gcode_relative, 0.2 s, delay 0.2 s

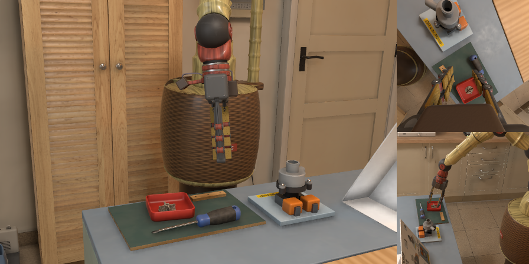R 629 -204 143, 21 2 -98, 89 -41 19, 52. Base. Camera 1520 -568 445, -91 32 -26, 32 95 2

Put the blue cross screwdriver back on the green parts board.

G91 G1 X-34.7 Y12.4 Z20.2 A6.5 B-1.5 C-10.7 S52.0
